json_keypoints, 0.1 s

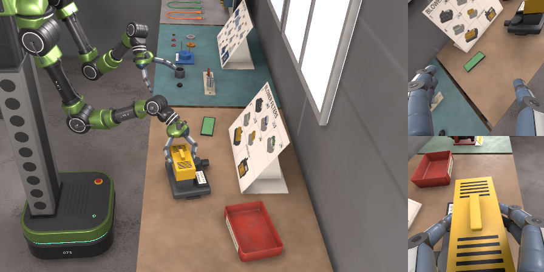R 597 -497 974, 11 -76 -64, -99 -14 0, 67, tips 0 -41 145, 12 43 146, -12 43 146. L 533 -64 1079, 69 -37 -62, -71 -53 -47, 126, tips 0 75 145, 12 -74 147, -12 -74 147. Base. Camera 500 -1747 2077, 11 78 -62, 99 -10 5
{"right": {"points": [584.4, -405.3, 1050.9, 640.2, -490.9, 974.4, 554.0, -503.0, 974.5], "thumb": [0.0, -41.4, 144.8], "index": [11.5, 42.7, 146.2], "middle": [-11.5, 42.7, 146.2]}, "left": {"points": [450.3, -19.1, 1153.3, 481.6, -102.6, 1044.7, 584.7, -24.9, 1113.1], "thumb": [0.0, 75.2, 145.4], "index": [11.5, -74.1, 146.5], "middle": [-11.5, -74.1, 146.5]}, "base": [0.0, 0.0, 0.000]}

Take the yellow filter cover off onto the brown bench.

{"right": {"points": [594.6, -449.1, 1074.7, 643.0, -535.7, 998.2, 571.4, -545.7, 998.3], "thumb": [0.0, -9.1, 136.1], "index": [11.5, 14.6, 141.3], "middle": [-11.5, 14.6, 141.3]}, "left": {"points": [450.2, -19.2, 1153.3, 481.5, -102.6, 1044.6, 584.7, -25.0, 1113.0]}}
